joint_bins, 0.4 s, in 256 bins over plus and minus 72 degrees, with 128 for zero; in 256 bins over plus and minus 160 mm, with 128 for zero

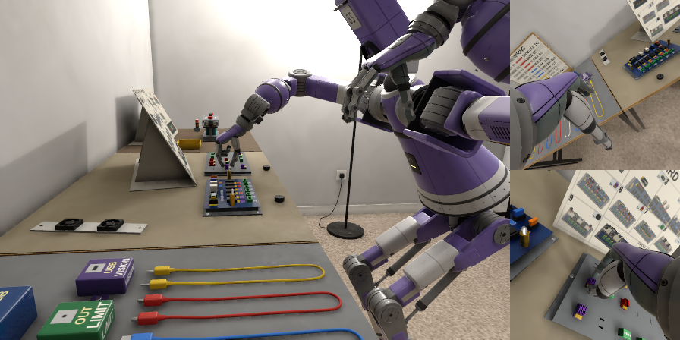R joints 143 48 -118 104 -117 55 -111, 608 -190 33, 0 0 -100, 100 0 0, 8, tips 15 30 124, 15 62 126, 6 44 74, -10 40 66. L joints 148 97 -62 127 100 -100 31, 348 367 259, 0 0 -100, -100 0 0, 96, tips 15 12 123, 21 -106 124, 4 -106 125, -13 -107 122. Torso joints 282. Base. Camera 633 942 317, -10 -96 -26, -99 10 1

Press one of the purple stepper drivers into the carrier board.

128 128 128 128 128 128 128 0 128 132 128 128 127 127 128 128 128 128 128 128 128 128 128 128 128 128 128 255 128 128 128 128 128 128 128 128 128 128 128 128 128 128 128 128
